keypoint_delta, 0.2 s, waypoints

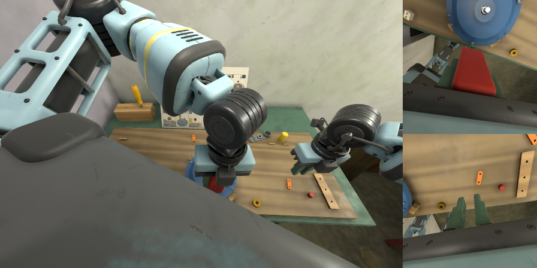R 310 424 202, 0 100 0, 100 0 3, 17. L 37 353 139, -6 100 -6, 100 6 5, 42. Base. Camera 573, 0 77 64, 100 0 0

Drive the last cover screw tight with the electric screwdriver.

R501501501499499499499499499 L498507500499499502518504503 B500500500
